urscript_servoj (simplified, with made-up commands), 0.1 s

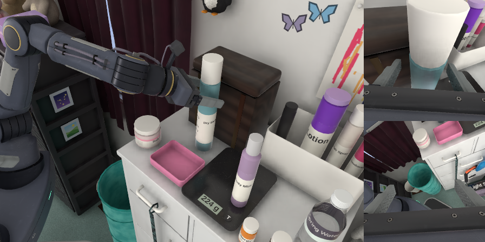R joints 41 -38 30 98 39 91 144, 278 -122 265, 43 55 -72, 54 -79 -28, 110. L joints -33 36 -6 67 -74 52 73, 687 103 195, 85 30 -44, 33 -94 0, 84. Torso joints 595. Camera 583 -484 609, 4 75 -66, 100 -3 2
right: servoj([0.7130, -0.6711, 0.5239, 1.7030, 0.6784, 1.5851, 2.5080])
right: rq_move(0)
left: servoj([-0.5811, 0.6295, -0.1057, 1.1682, -1.2831, 0.9160, 1.2716])
left: rq_move(59)
set_torso([0.595])

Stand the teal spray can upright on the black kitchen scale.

left: rq_move(53)
